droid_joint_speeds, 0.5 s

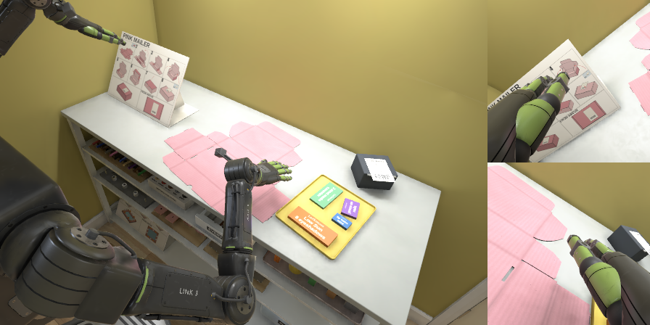R joints 36 31 -33 100 16 -77 45, 591 -217 882, 18 4 -98, 97 -18 17, 30, tips 55 104 75, 27 143 97, 4 154 102, -18 145 97, -39 120 89. L joints 87 66 -47 100 76 -98 27, 485 373 1166, 0 0 -100, -100 0 0, 30, tips 55 -104 74, 27 -143 96, 5 -153 102, -18 -145 97, -39 -121 88. Torso joints 409. Base. Camera 6 -512 1565, 63 40 -67, 58 -81 7

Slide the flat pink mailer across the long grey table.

[0.00, 0.00, 0.00, 0.00, 0.00, 0.00, 0.00, 0.69, 0.000, 0.000, 0.000, 0.000, 0.000, 0.000, 0.000, 0.000, 0.000, 0.000, 0.000, 0.000, 0.000, 0.000, 0.000, -0.24, -0.01, -0.03, 0.12, -0.07, 0.29, 0.07, 0.70, 0.000, 0.000, 0.000, 0.000, 0.000, 0.000, 0.000, 0.000, 0.000, 0.000, 0.000, 0.000, -0.002, -0.002, -0.003, 0.000, 0.000, 0.000, 0.000]
